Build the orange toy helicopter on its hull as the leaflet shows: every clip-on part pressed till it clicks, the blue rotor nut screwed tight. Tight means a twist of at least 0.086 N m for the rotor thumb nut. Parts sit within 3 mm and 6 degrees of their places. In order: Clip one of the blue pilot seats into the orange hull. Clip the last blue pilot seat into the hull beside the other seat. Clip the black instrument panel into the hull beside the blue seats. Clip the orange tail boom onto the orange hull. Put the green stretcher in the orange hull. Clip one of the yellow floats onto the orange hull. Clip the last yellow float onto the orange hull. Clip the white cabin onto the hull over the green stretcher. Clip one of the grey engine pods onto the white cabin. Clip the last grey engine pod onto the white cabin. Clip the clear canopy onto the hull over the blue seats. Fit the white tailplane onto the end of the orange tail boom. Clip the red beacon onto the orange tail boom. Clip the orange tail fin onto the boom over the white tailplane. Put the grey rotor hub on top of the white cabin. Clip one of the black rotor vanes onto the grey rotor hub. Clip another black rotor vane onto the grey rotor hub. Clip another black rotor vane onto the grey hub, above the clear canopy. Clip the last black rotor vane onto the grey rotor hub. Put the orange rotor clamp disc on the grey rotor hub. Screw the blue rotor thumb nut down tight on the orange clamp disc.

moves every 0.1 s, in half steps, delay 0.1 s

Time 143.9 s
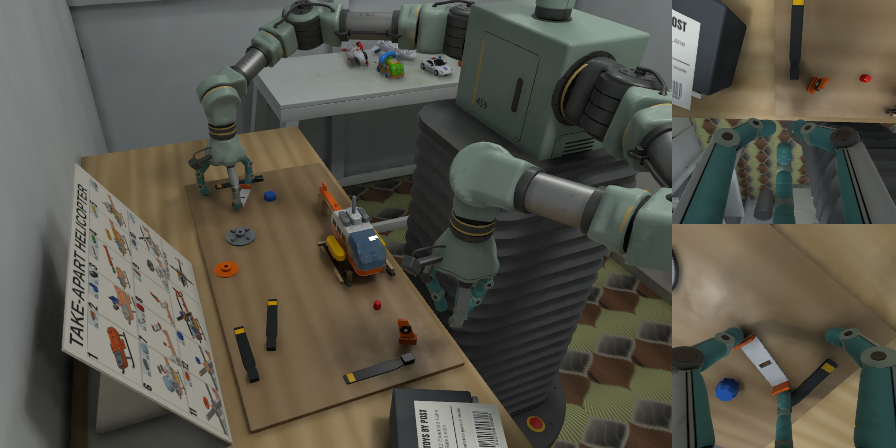C536 R436665510500600500457500590096t500444646i547527647m450529646e481580559 L545641390500600500420500560023t500519647i517490647m483491646e599573346

Rt500497500i496498500m501500500
Rt500500501i497498500m505496500
Rt500503500i495497500m507495500
Rt500506500i494497500m508495500
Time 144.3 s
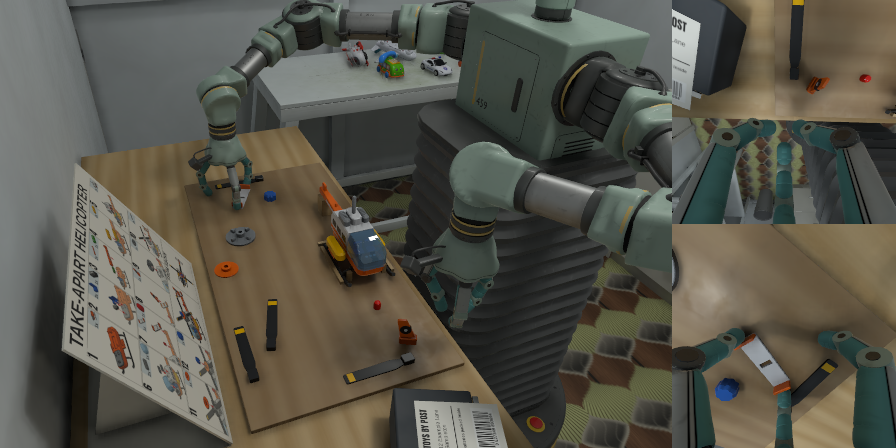C536 R436665510500600500457500590091t500443647i543525647m453528646e481580559 L545641390500600500420500560023t500519647i517490647m483491646e599573346

Rt500507500i495497500m507495500
Rm506494500
hold
R502496501m505493500 L501498503
R504486501 L491504513
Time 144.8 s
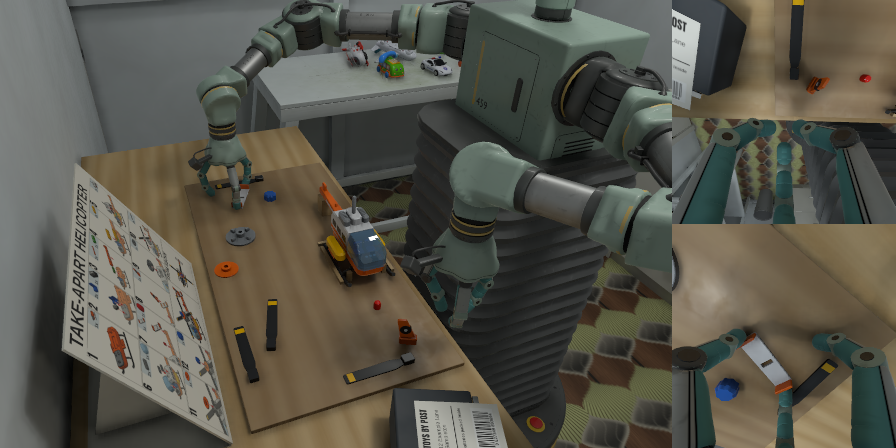C536 R436665510500600500457500590086t500444647i538522647m455529646e481580559 L545641390500600500420500560023t500519647i517490647m483491646e599573346

R507472500500504500500 L480512527
R524458499500514500500 L463520545
R544450498500526500500 L450528558502500501500
R575448494500544500500 L439534572
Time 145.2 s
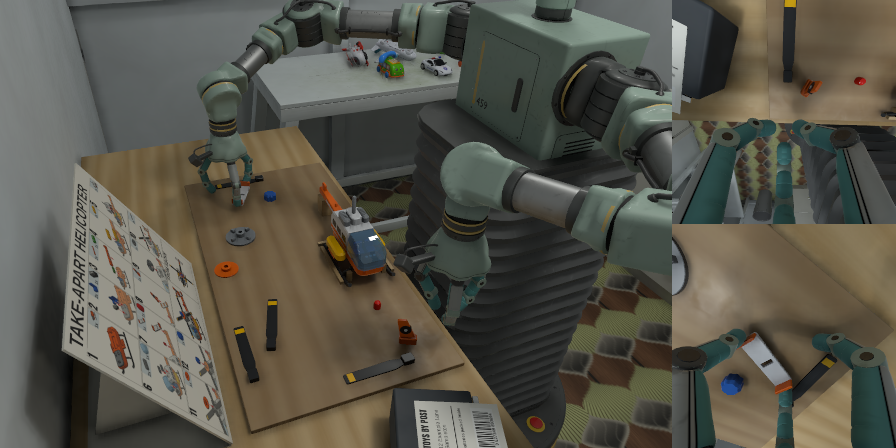C536 R438661510500600500461500592086t500444647i538522647m455528646e482576561 L541643395501600500420501560023t500519647i517490647m483491646e589574347

R599450491500558500500m505492500 L431538579
R616452490500568500500 L428542584
R622454489498572499500 L428542584
R625454488499574497500 L433540581
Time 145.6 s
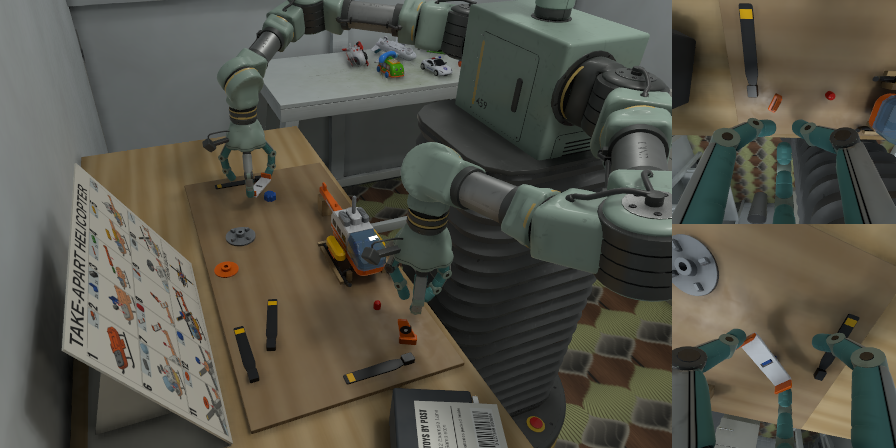C536 R453654508499600500492500600086t500444647i538522647m454528646e484572569 L530650407501600500420500560023t500519647i517490647m483491646e570579354

R625454488499574497500 L439538572501502503500
R625456488501574498500 L455538554
R623456487501574498500 L473536535
R617464488500572500500 L489526517
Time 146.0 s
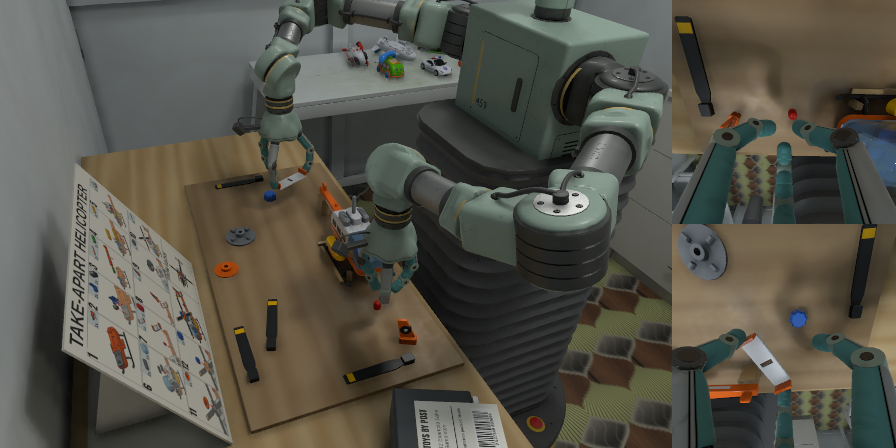C536 R473647506500600499533501594086t500444647i538522647m454528646e486570573 L520657418500600500420500560023t500519647i517490647m483491646e558584361

R606476491498564499500
R578500494498546499500m504492500
R548520496499528497500
R523522498501514498500
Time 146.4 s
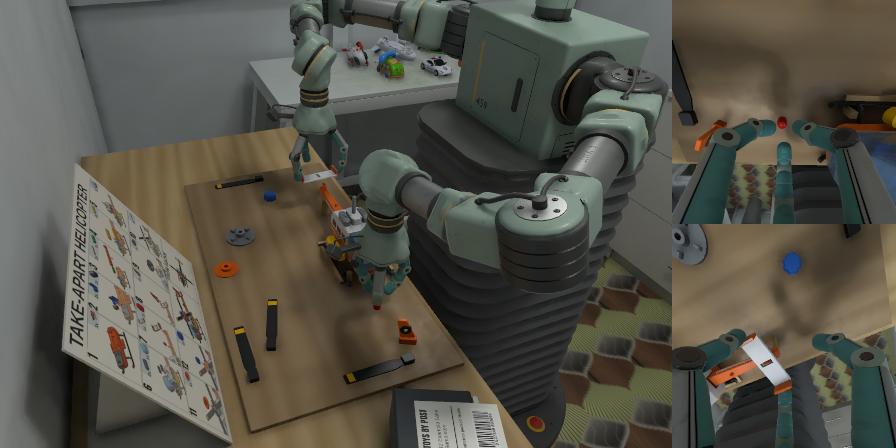C536 R489644504499600499562502579087t500444647i538522647m454528646e486572573 L519660420500600500420499560023t500519647i517490647m483491646e557586362

L500498500
hold
hold
hold
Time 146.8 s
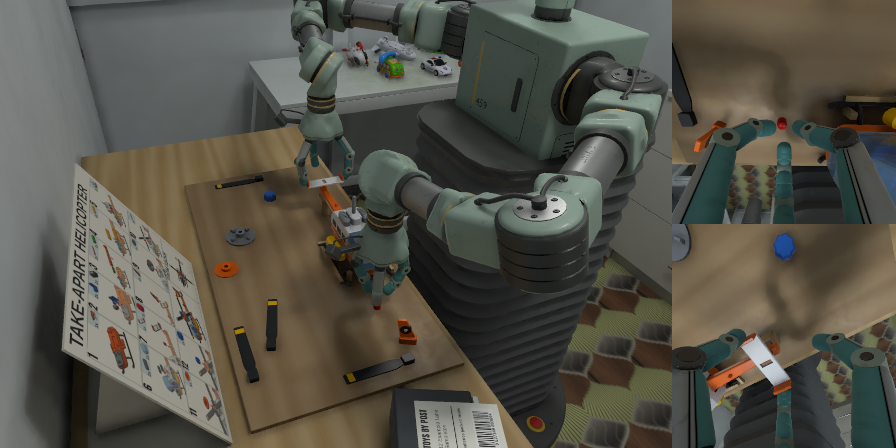C536 R491646504500600499565501576087t500444647i538522647m453527647e486574573 L519660420499600500420499560023t500519647i517490647m483491646e557586362

hold
hold
L503498499
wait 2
R503500499500498500500 L504512498500498500500
R503502499500494500500 L505526496
R503506499 L505534496
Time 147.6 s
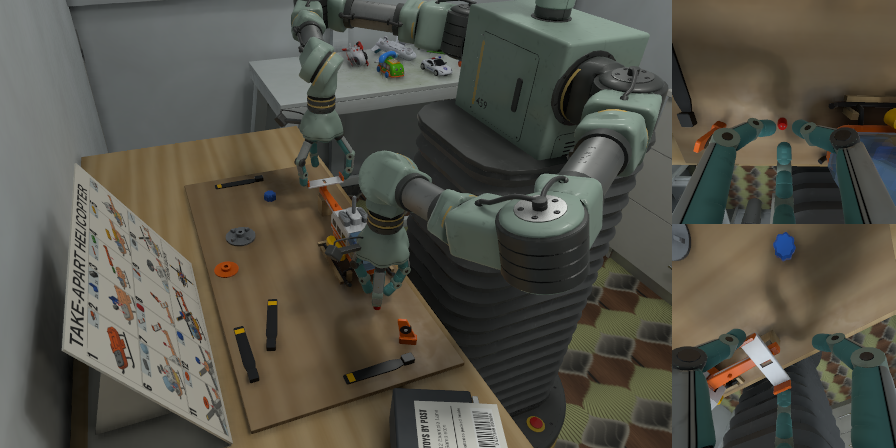C536 R491647504500600499564501577087t500444647i538522647m453527647e486574573 L519662419500600500420499560023t500519647i517490647m483491646e557587362

R503508499 L504530498
R503508499
L502508501
hold
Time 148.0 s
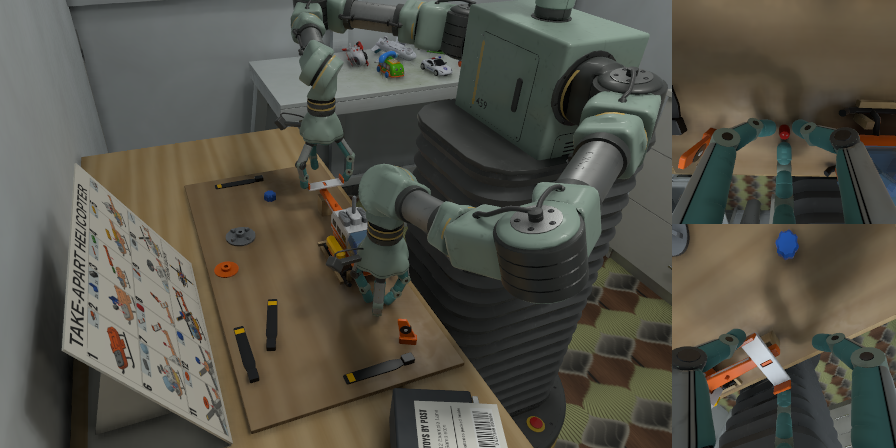C536 R491648504500600499563501578087t500444647i538522647m453527647e486575573 L519666419500600500420500560023t500519647i517490647m483491646e558589362

hold
hold
R503506499 L503498499t500495500i496502500m503502500
R503514499 Lt500494500m504502500
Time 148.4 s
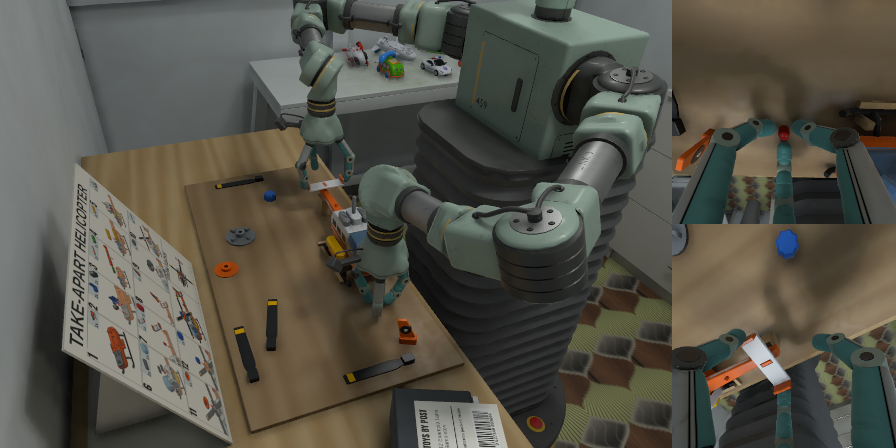C536 R491649504500600499563501578087t500444647i538522647m453527647e486575572 L519666419500600500420500560021t500518647i516491647m484491646e558590362

R502518501 Lt500494500i496503500m504502500
R502514501 Lt500494500i496503500m504502500
Lt500494500i496503500m504502500
Lt500498499i498501499m502501499
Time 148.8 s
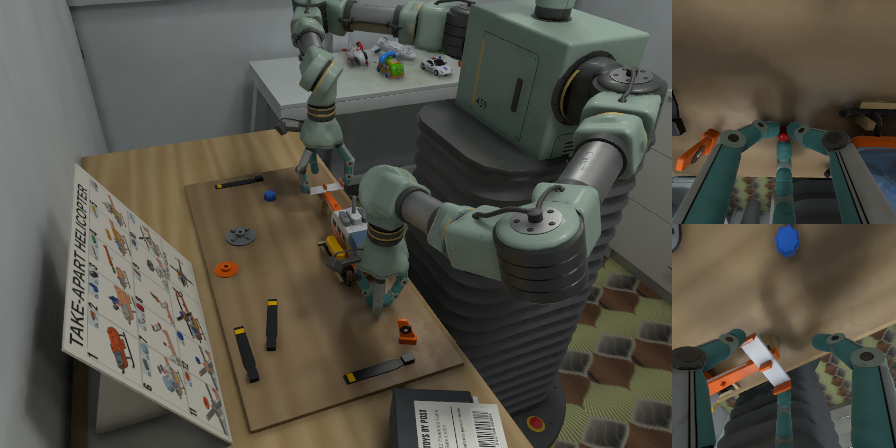C536 R491651504500600499563501578087t500444647i538522647m453527646e486576572 L520666419500600500420499560011t500512648i512493647m487493647e558590362

R503502499 Lt500496497i494503496m506503496
Lm506504496
hold
Lm505503498
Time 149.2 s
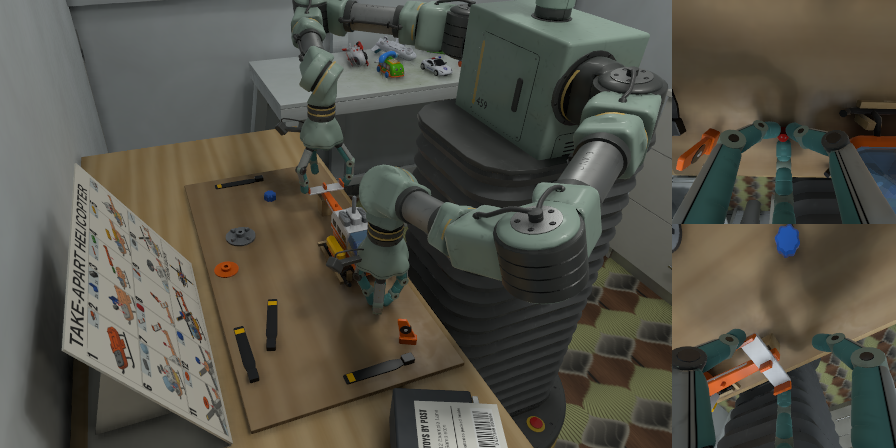C536 R491651504500600499563501578087t500444647i538522647m453528646e486576572 L520666419500600500420500560010t500512647i512493646m488493646e558590362

Rt500503500m503496500
R503498499t500499500m500500501
Rt500498500i501501500m499501500
Rt500497500i503502500m497501500
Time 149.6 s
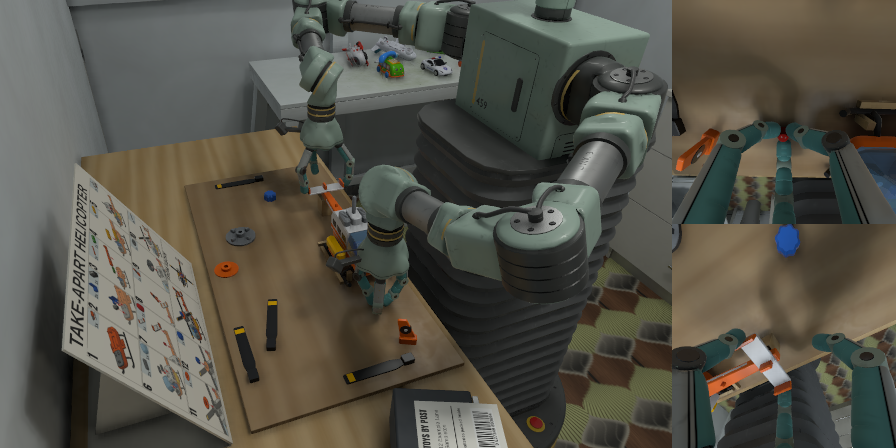C536 R491651504500600499563501578089t500443647i538522647m452529647e486576572 L520666419500600500420500560010t500512647i512493646m488493646e558590362

R502492501t500497500i504502500m497501500
R502486501t500496500i509505500m496502500
R502476501t500499500i511506500m498501500
R503466499t500501500m499500500
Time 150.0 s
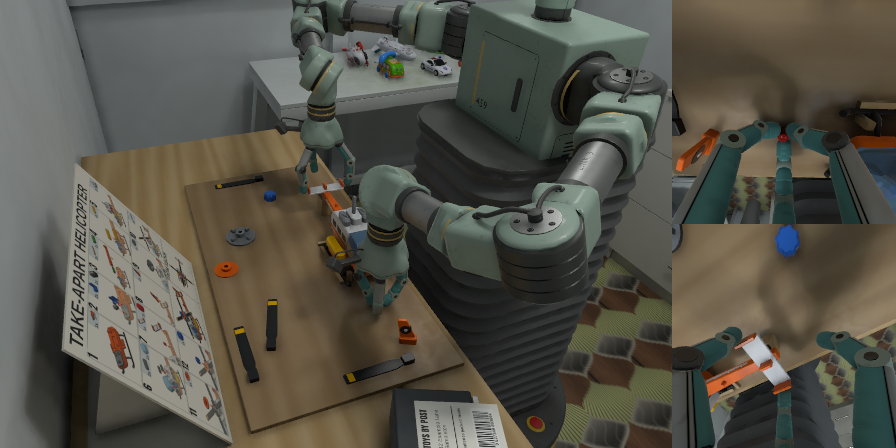C536 R491650504500600499563501578100t500439647i547527647m449530647e486576572 L520666419500600500420500560010t500512647i512493646m488493646e558590362

R503466499t500502500
R504476501
hold
R502494501
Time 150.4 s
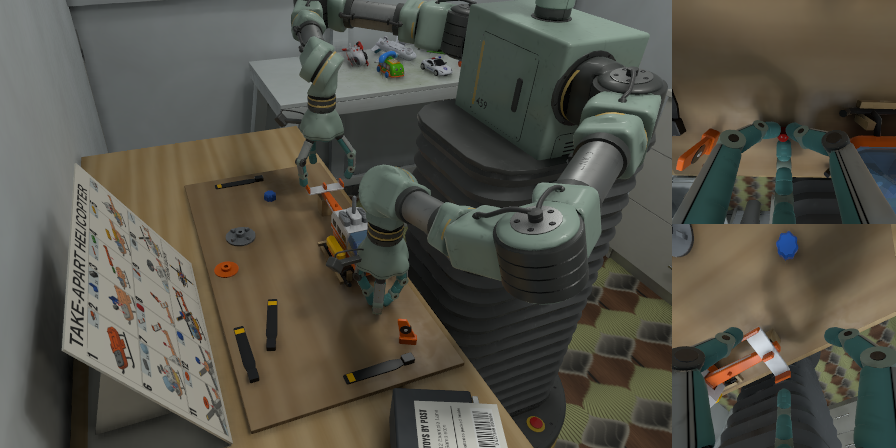C536 R491646504500600499563501578102t500441647i551529647m449530647e486573573 L520666419500600500420499560010t500512647i512493646m488493646e558590362

hold
hold
R503494514500508500500t500509500i493496500m507496500 L502484501
R504490527500516500500t500513500i489494500m510494500 L502468501
R506484542500526500500i490494500m510494500 L502442501
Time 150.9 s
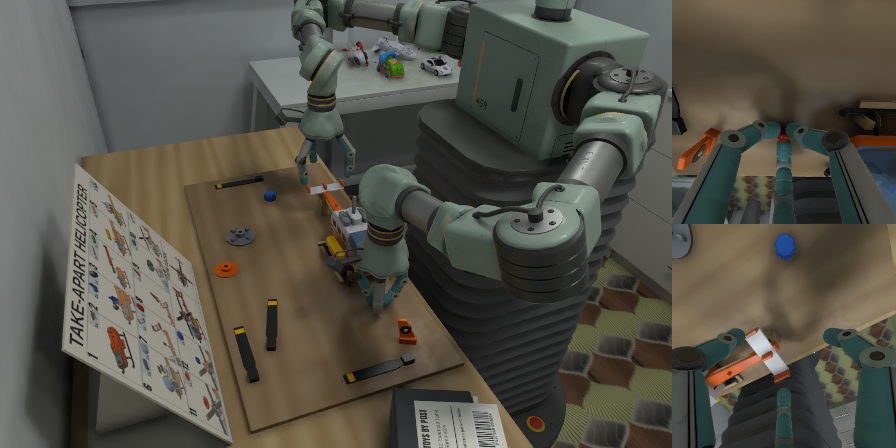C536 R491645505500600499566501575088t500449647i546526647m454527647e487573575 L519664419500600500420499560010t500512647i512493646m488493646e558589362

R507482552500532500500i490494500m510494500 L503422499
R506480564500538500500t500505500i490494500m510494500 L503396499
R506478571500542500500t500511500i490494500m510494500 L502376501
R506474578502548501500t500512500i489494500m511494500 L501364506
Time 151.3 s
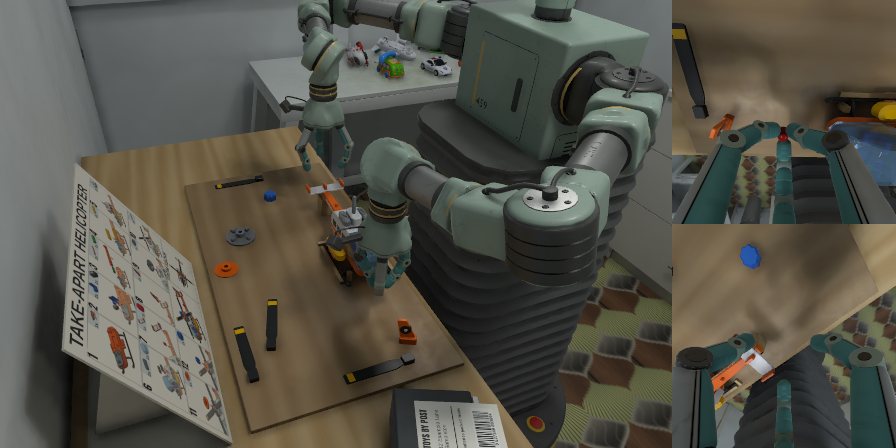C536 R492642515500600499579501561064t500458647i534519647m466520647e492573585 L519649419499600500420499560010t500512647i512493646m488493646e558579361

R507472584502552501500t500512500i489494500m511494500 L499364516498498499500
R507472588502554501500t500513500i489494500m511494500 L488384544
R508472591500554500500t500511500i495497500m505497500 L479408577499494497500
R506472590500554500500t500506500i496498500m505497500 L467442605501494498500
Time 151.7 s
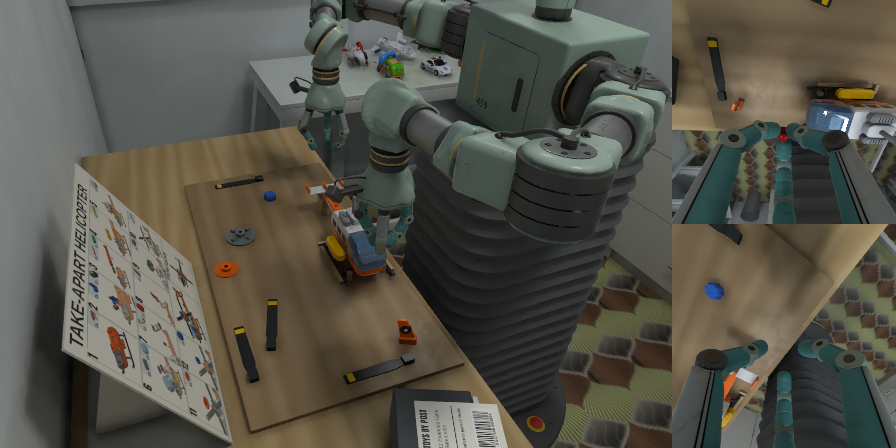C536 R493638529499600500594501535035t500475647i522513647m478513647e503573599 L518630425499600500419500559010t500512647i512493646m488493646e554567365

R508472591500554500500t500502499i496498499m504497499 L462466624501492498500
R509474589501554498500t500504498i493496497m508495497 L460484631500492500500
R510472588501554498500t500501500i499500500m501500500 L460492634500492500500
R507472584501552498500 L461496632500492500500
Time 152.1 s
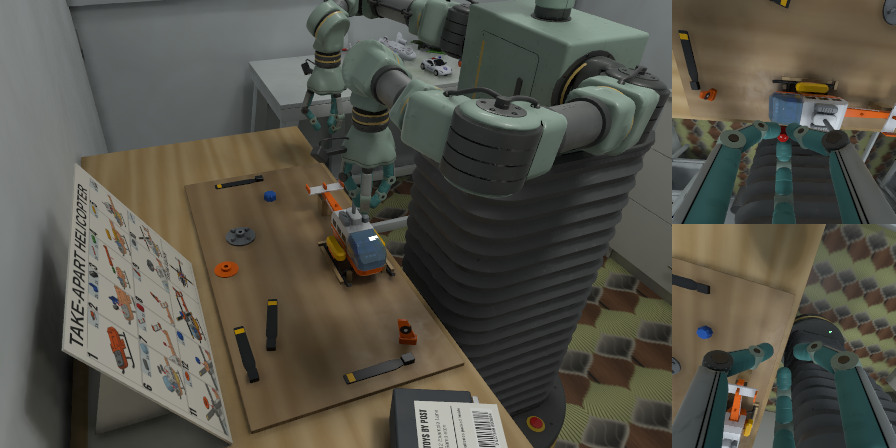C536 R493634544500600499600501504024t500479646i517510645m483510645e516574611 L511625445501600500416501555010t500512647i512493646m488493646e538565381

R507474576502548501500 L460498631500492500500
R507482567502542501500 L460502631500490500500
R506488557502536501500i501500500m499500500 L461512630502490501500
R507498545501528498500 L465538616502492501500
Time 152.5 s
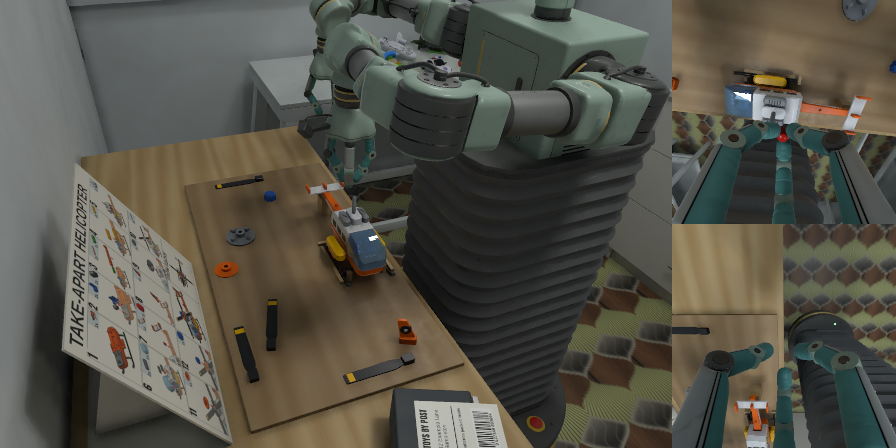C536 R494631556499600500598501479028t500477647i519511647m481511647e527576618 L504626467501600499414501551010t500512647i512493646m488493646e526565401

R504506534501520498500 L472568594502494501500
R504506519500512500500 L482592560i495502498m506504497
L492600531
L501590510
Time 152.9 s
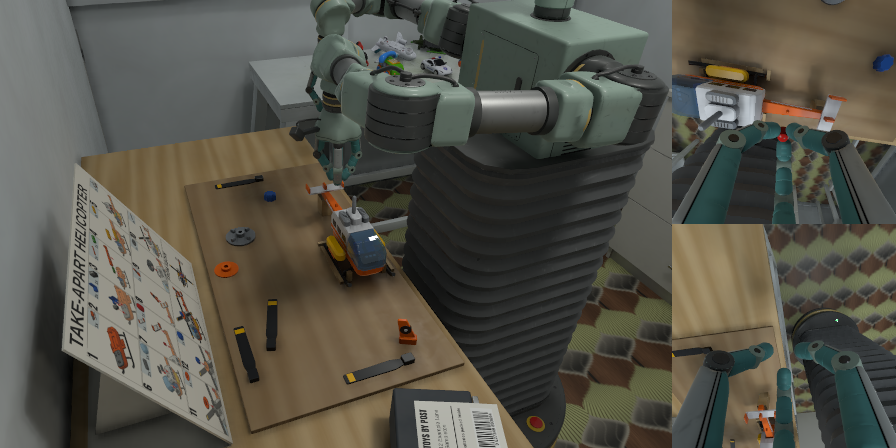C536 R494632560500600500596500470029t500477647i520511646m481511647e531577620 L500637479501600499412502548010t500512647i512493646m488493646e522571412

L504570501
L503542499
R503498499 L503520499t500497499i496501499m504502498
hold
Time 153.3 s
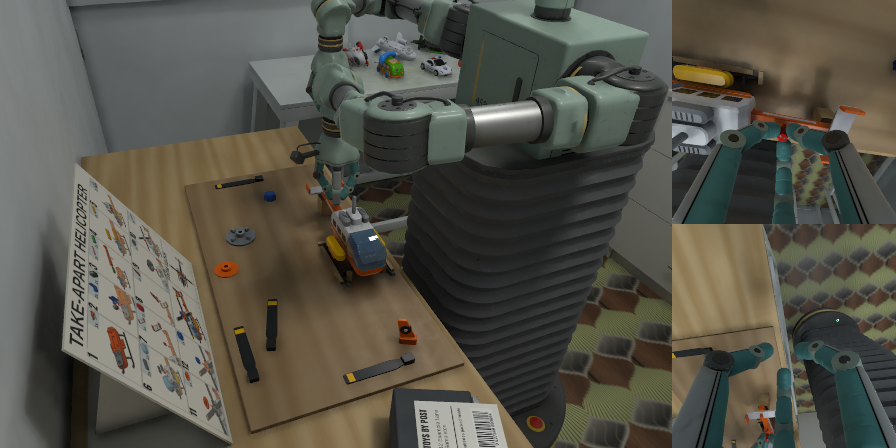C536 R495632560499600500595500470029t500477647i520511646m481511647e532577620 L500649480501600500412501548010t500512647i512493647m488493646e521581414

Li496502498
Li495502498
hold
hold
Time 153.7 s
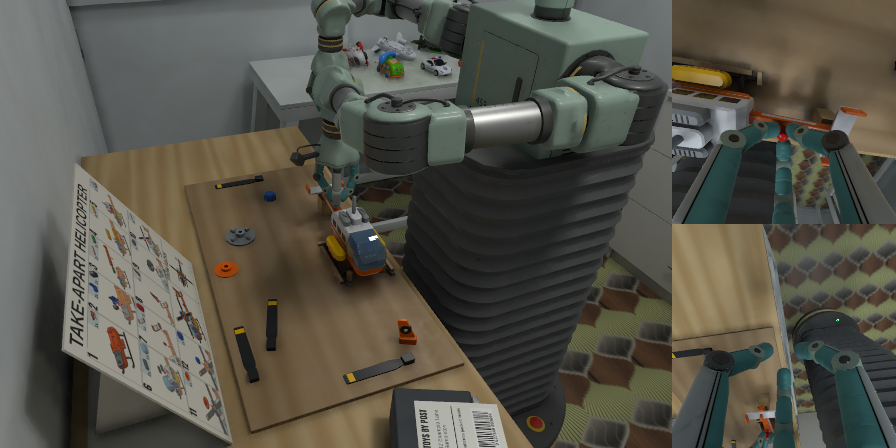C536 R495632560500600500595500470029t500477647i520511646m481511647e532577620 L500649480501600500412501548010t500512647i512493647m488493646e521581414

hold
R502496497
hold
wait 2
L501498498
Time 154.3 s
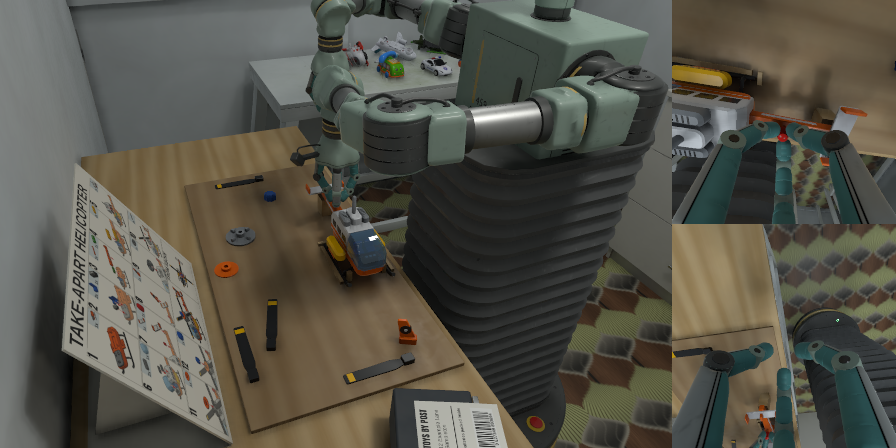C536 R495632560499600500595500470029t500477647i520511646m481511647e532577620 L500649480501600500412501548010t500512647i512493647m488493646e521581414

L501500498
L501506498
L503510499
L503508499
hold
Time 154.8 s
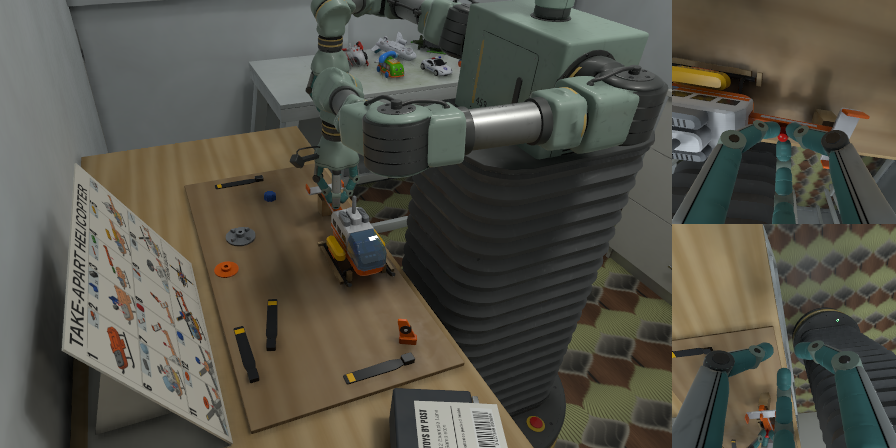C536 R494632560499600500595500470029t500477647i520511646m481511647e531577620 L500650480501600500412501548010t500512647i512493647m488493646e521582414

hold
hold
L504506498
L504512498
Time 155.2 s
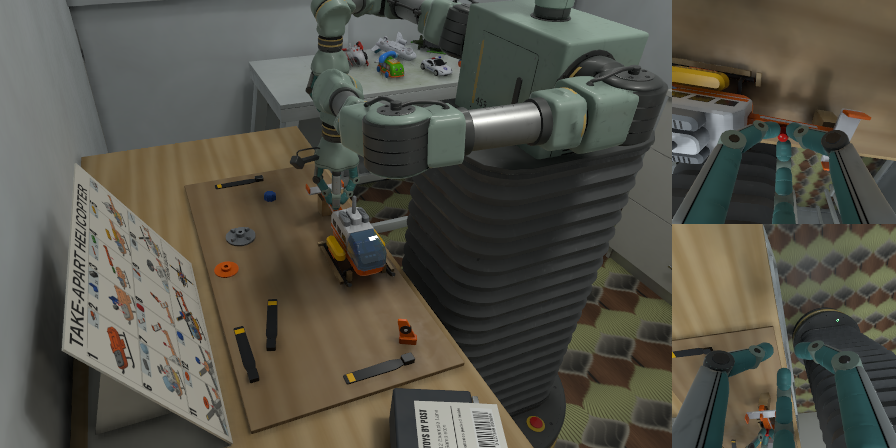C536 R495632560499600500595500470029t500477647i520511646m481511647e531577620 L500651480501600500412501548010t500512647i512493647m488493646e521582414

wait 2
Li495502497m506503497
Lt500496498i495503497
hold
L504506498
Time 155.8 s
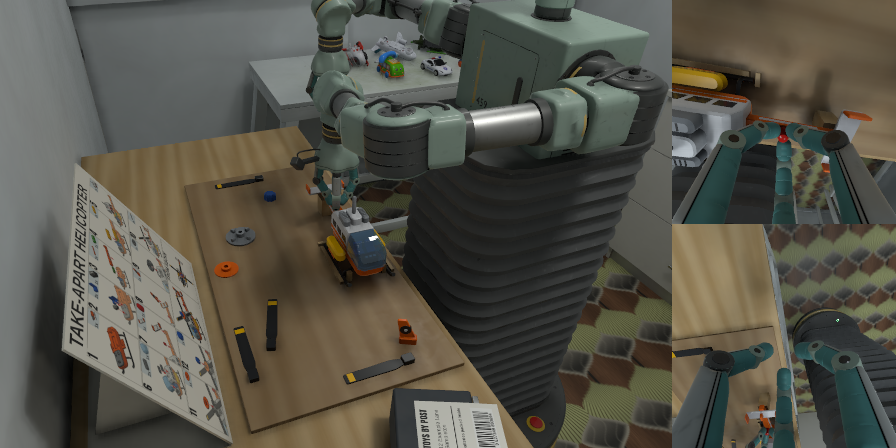C536 R495632560499600500595500470029t500477647i520511646m481511647e531577620 L499651480500600500412500548010t500511646i511493646m488493646e521583414

L504504498t500498500i497501499m503502499
L504498498t500500501i500500501m500500501
L504496498t500502500i501499500m499499500
Lt500503500i502499500m498499500
L503494499t500503499i503499499m498499499
L503488499t500502500i502499500
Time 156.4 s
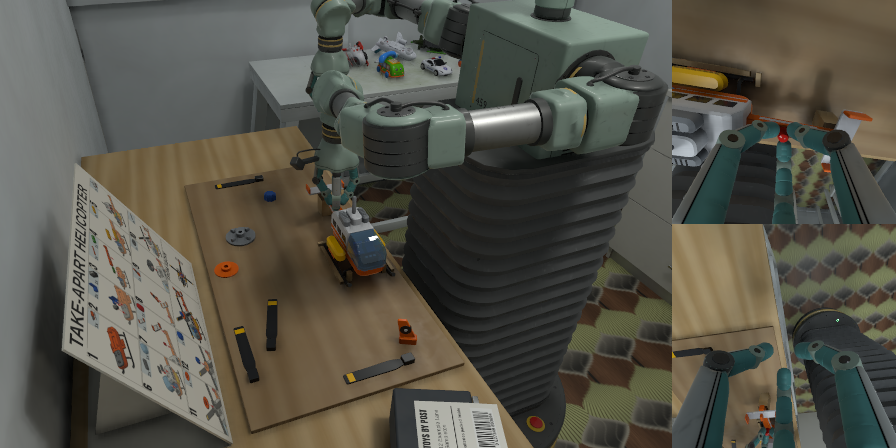C536 R494632560500600500595500470029t500477647i520511646m481511647e531577620 L500651480501600500412501548014t500513646i513492646m486492647e521582414

L503476499t500503500
L503466499m500500501
L503454499
L504446498
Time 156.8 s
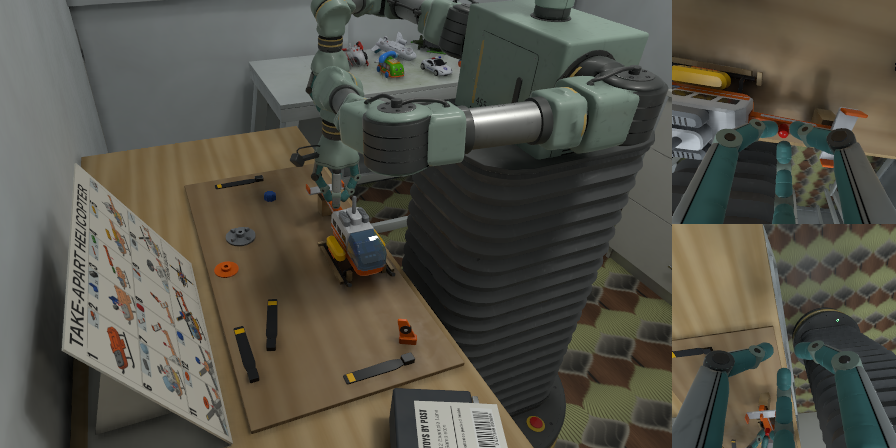C536 R495632560499600500595500470029t500477647i520511646m481511647e532577620 L500648480501600500412501548018t500517646i514492646m485491647e521579414

L504432498
L504414498
L508404484500504500500
L520404458500510500500
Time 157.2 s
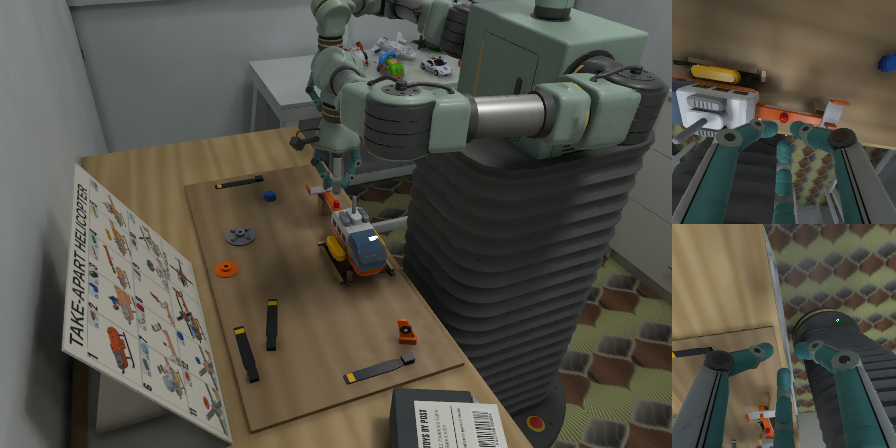C536 R494632560499600500595500470029t500477647i520511646m481511647e532577620 L500637480501600500412501548018t500517646i514492646m485492647e522570413

L532426425500516500500
L544458400500522500500e539474404
L549488384500524500500
L553508379500526500500
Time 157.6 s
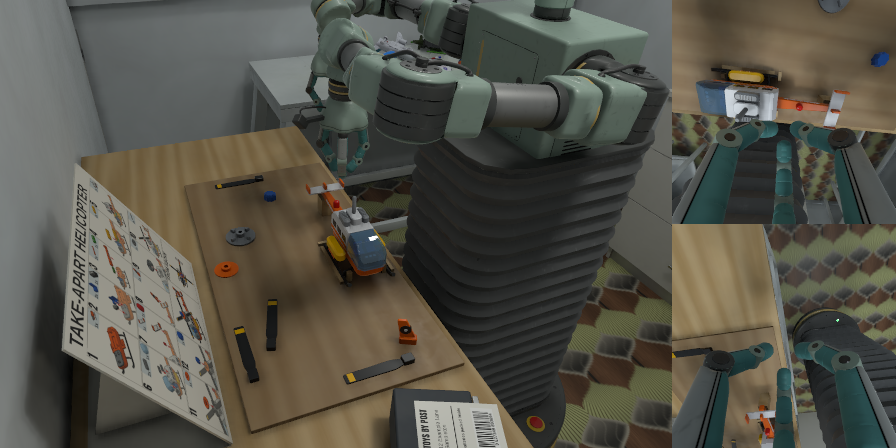C536 R495632560499600500595500470029t500477647i520511646m481511647e531577620 L504626468500600500417500556018t500517646i514492646m485492647e528564399

L554520377500526500500
L555524379498528499500
L555524379498528499500
L554524377500528500500
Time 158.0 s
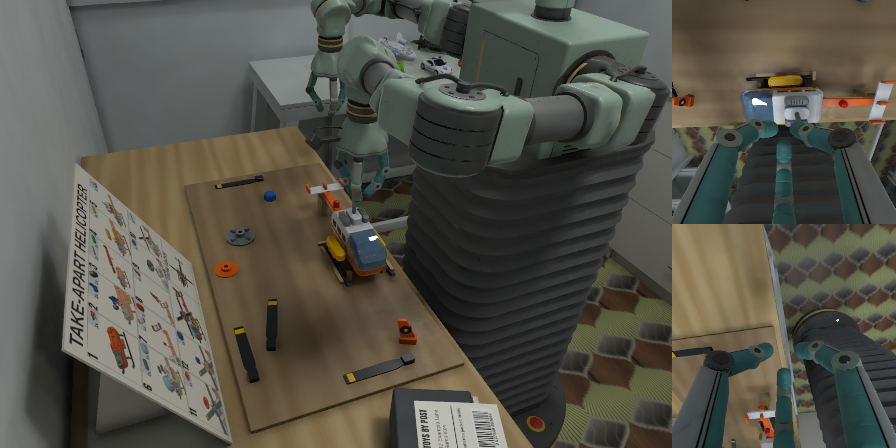C536 R495632560500600500595500470029t500477647i520511646m481511647e532577620 L513629448500600500427500568018t500517646i514492646m485492647e539565380

L554524377500528500500
L555524376500528500500
L555524376498528499500
L554526377498526499500
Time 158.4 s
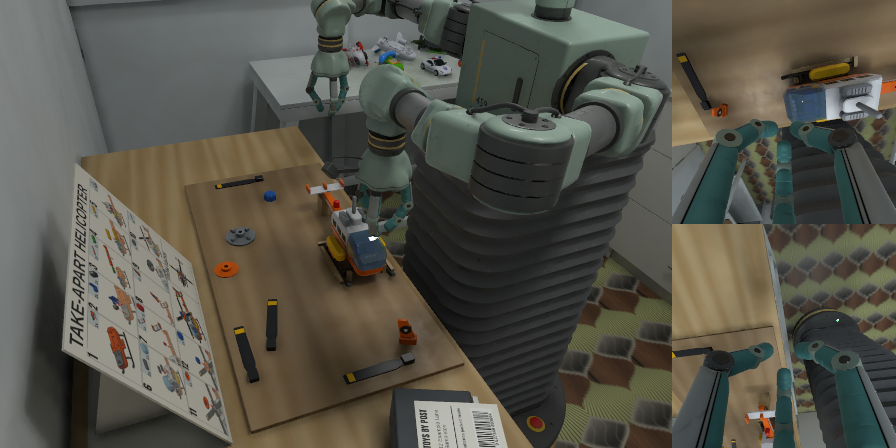C536 R495632560499600500595500470029t500477647i520511646m481511647e532577620 L521633428500600500439500579018t500517646i514492646m485492647e555566364

L553530379500526500500
L553538382500526500500
L547552395500524500500
L537568417500518500500
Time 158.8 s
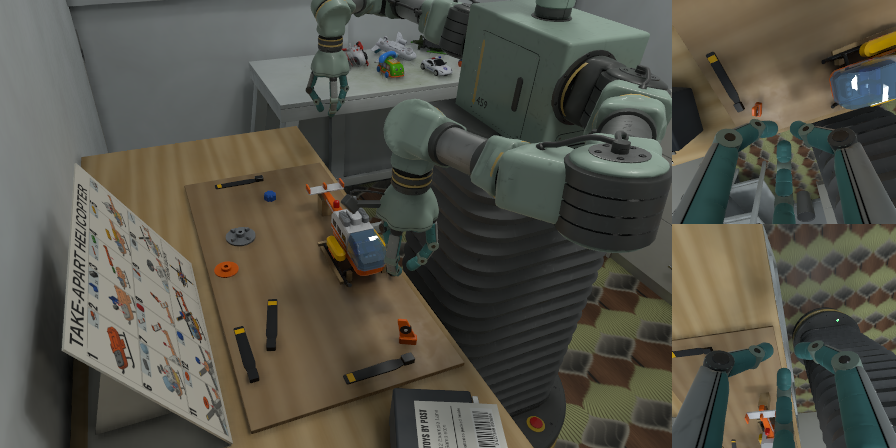C536 R495632560499600500595500470029t500477647i520511646m481511647e532577620 L529639408500600500451500587018t500517646i514492646m485492647e574569352

L526574443500512500500
L515568469
L508550488
L504528498
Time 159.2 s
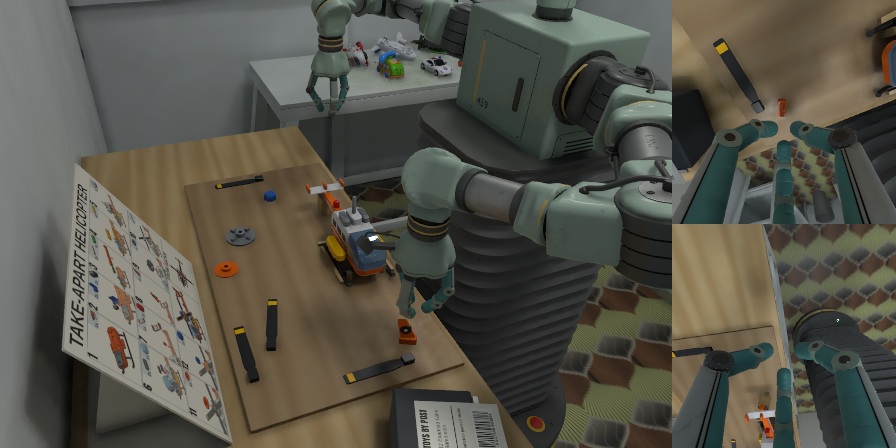C536 R495632560499600500595500470029t500477647i520511646m481511647e532577620 L533650399500600501457499590018t500517646i514492646m485492647e580575350

hold
L503502499
hold
hold
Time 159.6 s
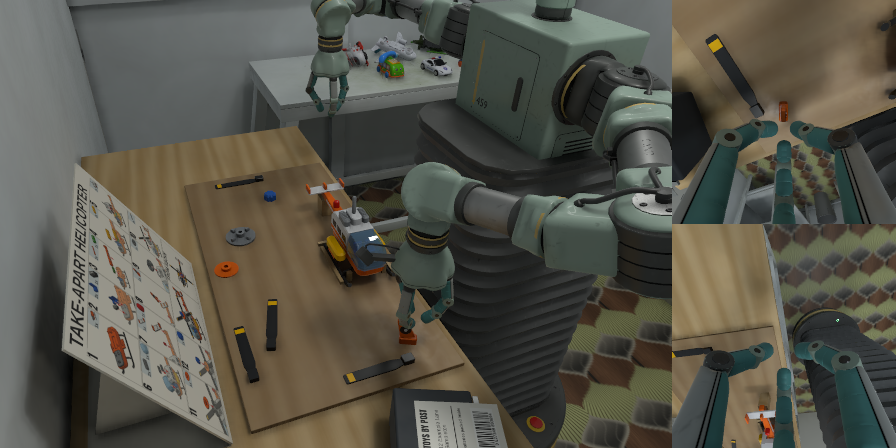C536 R495632560499600500595500470029t500477647i520511646m481511647e532577620 L533653399500600500457500590018t500517646i514492646m485492647e580576350

Lt500505500i504498500m496498499
hold
Lm497498500
hold
L503506499
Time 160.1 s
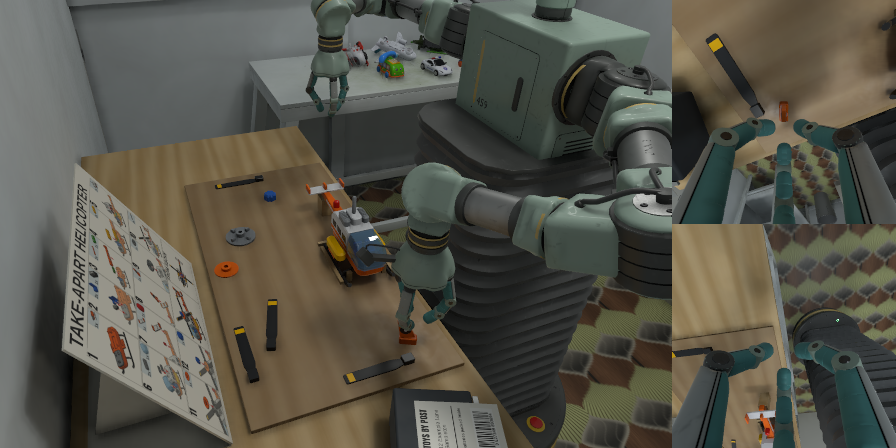C536 R495632560499600500595500470029t500477647i520511646m481511647e532577620 L533653399500600500457500590026t500522646i518490646m482490647e580576350

L501522498499502502500
L501542498
L503554499
L503556499
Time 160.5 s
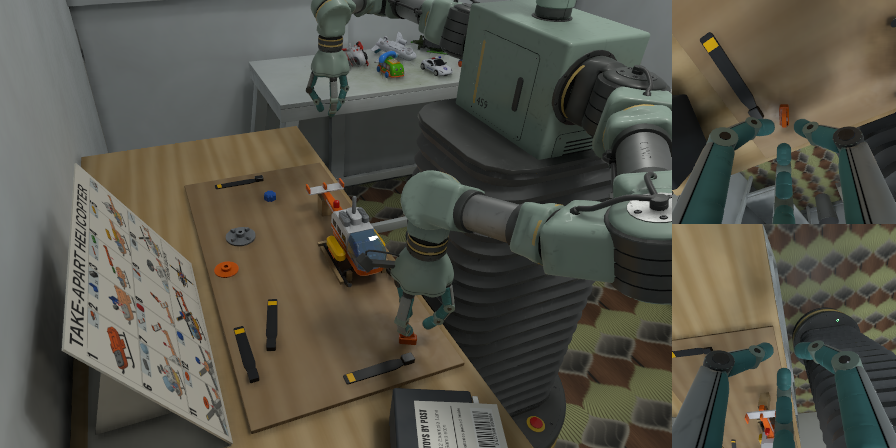C536 R495632560499600500595500470029t500477647i520511646m481511647e532577620 L533659399500600500458500591027t500522646i518490646m482489647e579579350

L503546499
L502532501
hold
hold
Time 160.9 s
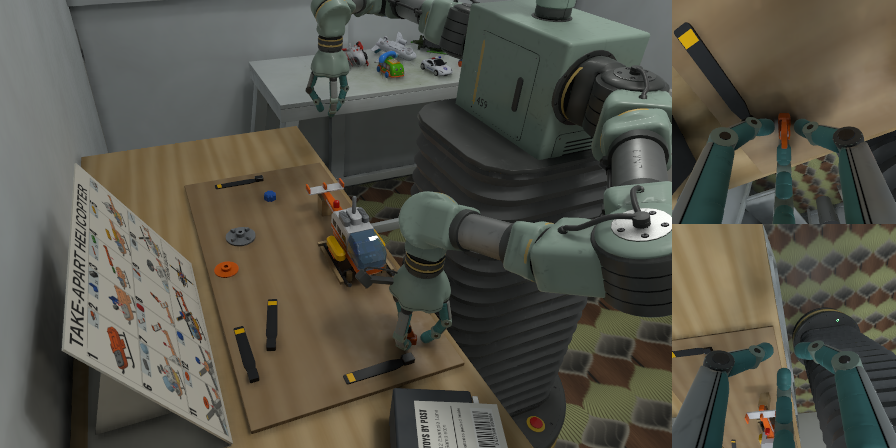C536 R495632560499600500595500470029t500477647i520511646m481511647e532577620 L533665399500600500458500591027t500522646i518490646m482489647e579583350

L503500499
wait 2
Lt500495500i496502500m505503500
hold
Lt500495500i496502500m505503500
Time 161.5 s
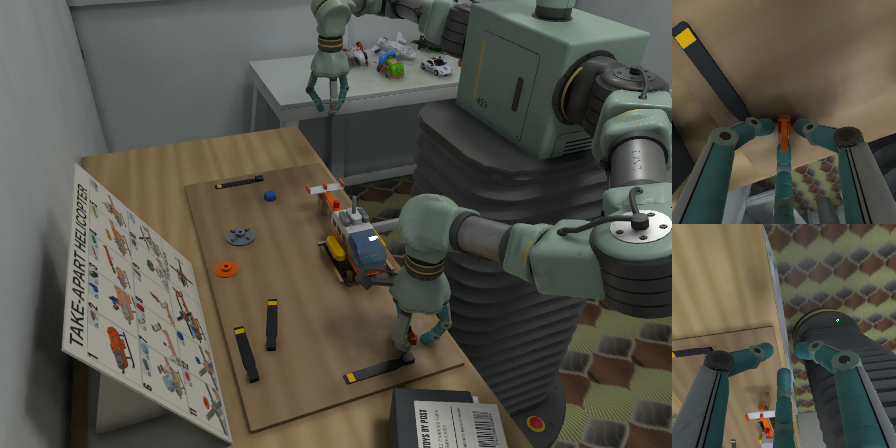C536 R495632560499600500595500470029t500477647i520511646m481511647e532577620 L533666398499600500458500591022t500519646i517490647m484491647e579583350

Lt500495500i496502500m505503500
Lt500495500i496502500m505503500
Lt500499499i499501499m502501498
Lt500497498i495504497m506504496
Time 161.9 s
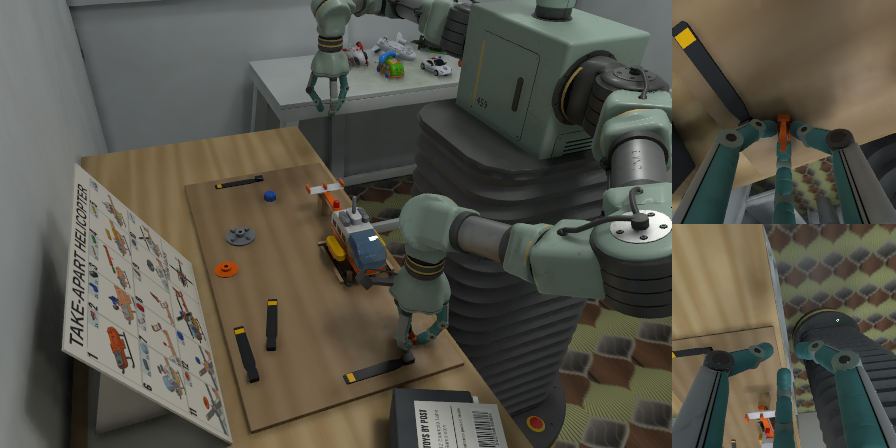C536 R495632560499600500595500470029t500477647i520511646m481511647e532577620 L533665399499600500458500591015t500515647i514492647m487493648e579583350

Lt500495497i493505496m508505495
Lm507504497
hold
hold
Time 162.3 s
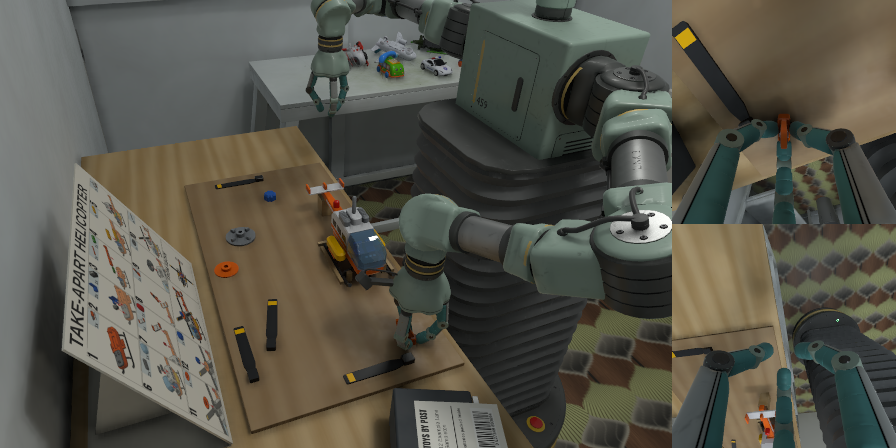C536 R495632560499600500595500470029t500477647i520511646m481511647e532577620 L533666398499600500458500591013t500515646i513493646m489494646e579583350

hold
hold
L502498501
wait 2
L502486501
L502470501
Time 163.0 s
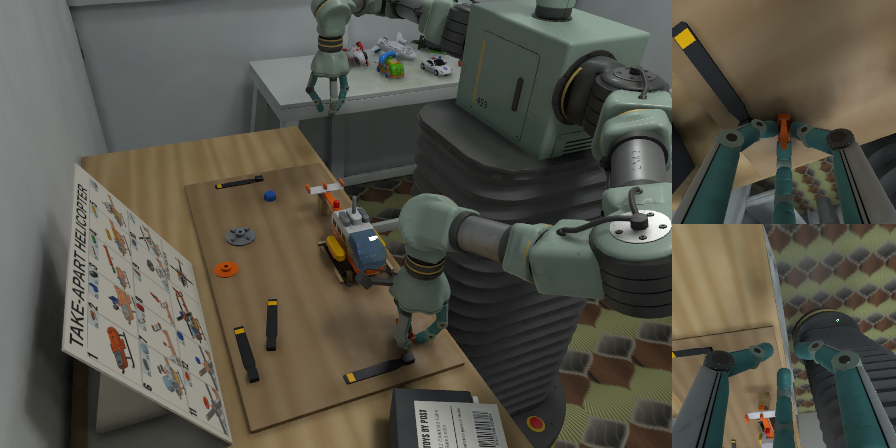C536 R495632560499600500595500470029t500477647i520511646m481511647e532577620 L533665399500600500458500591013t500515646i513493646m489494646e579583350

L500444500
L500422500
L497400512500504500500
L490388529498510499500
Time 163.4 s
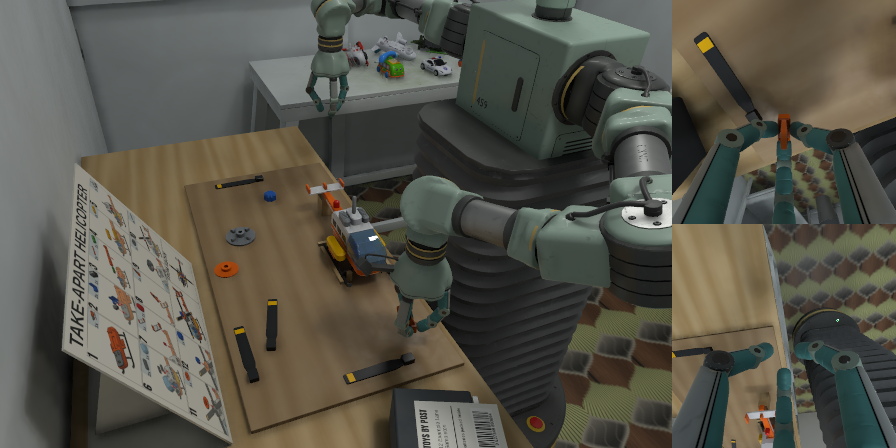C536 R495632560499600500595500470029t500477647i520511646m481511647e532577620 L532654399499600500459500591013t500515646i513493646m489494646e579577350

L478394560498520499500
L468412586500530500500
L459432607500536500500
L454448618500538500500
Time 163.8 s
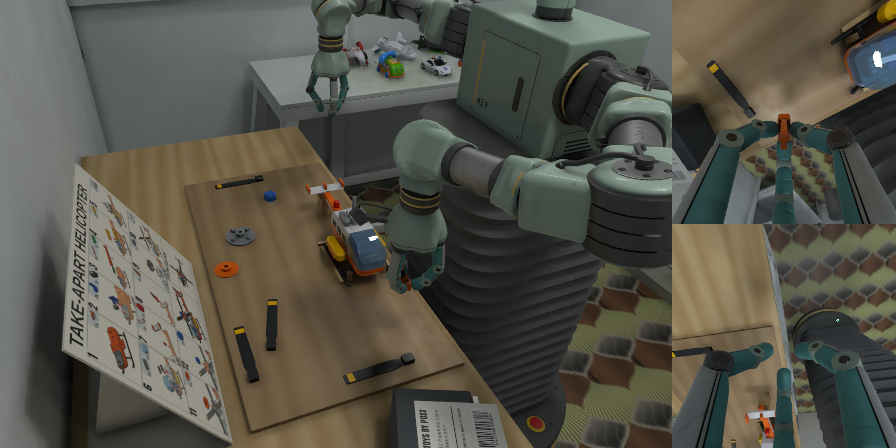C536 R495632560499600500595501470029t500477647i520511646m481511647e532577620 L528639411499600500472500596013t500515646i513493646m489494646e568568355

L452458624500540500500
L453462627500540500500m505503497
L453464627502542501500
L453462627502542501500
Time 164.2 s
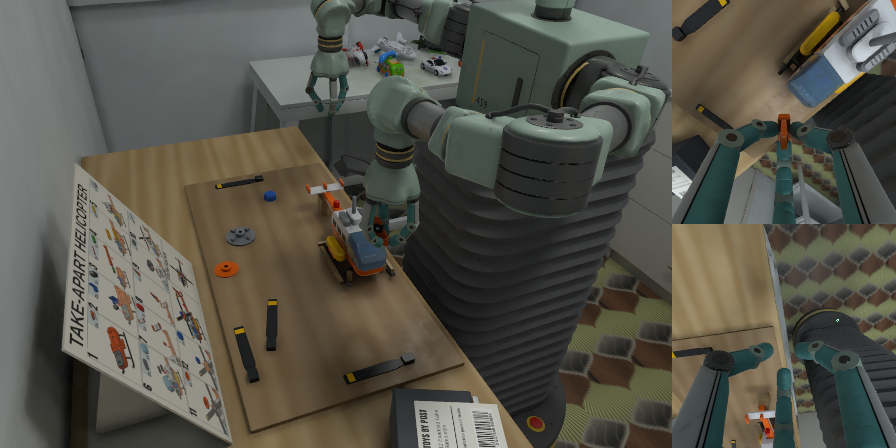C536 R494632560500600500595500470029t500477647i520511646m481511647e532577620 L519633432499600499494501600013t500515646i513493646m489494646e549563369

L452464624502542501500
L452462624502542501500
L452464624502540501500
L451462626502540501500
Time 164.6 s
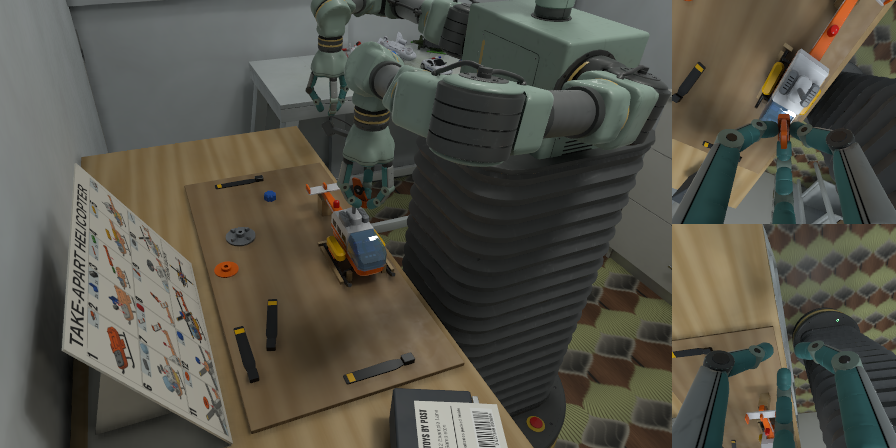C536 R494632560499600500595500470029t500477647i520511646m481511647e532577620 L511627452499600500518500598013t500515646i513493646m489494646e535558387

L453464627502540501500
L454464625502542501500
L452464624502542501500
L452468624502542501500
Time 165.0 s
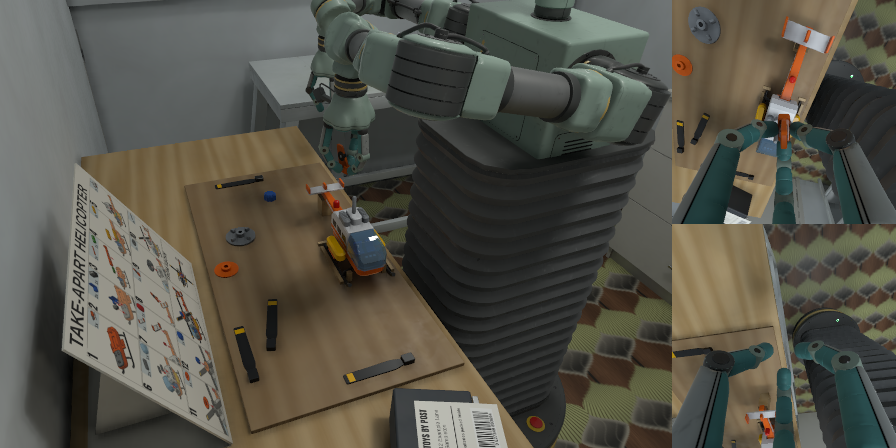C536 R494632560499600500595500470029t500477647i520511646m481511647e532577620 L503621473499600501541500591013t500515646i513493646m489494646e527554407

L453486622502540501500
L456512615502538501500
L468556586502528501500t501494497m504503498
L482592553502518501500
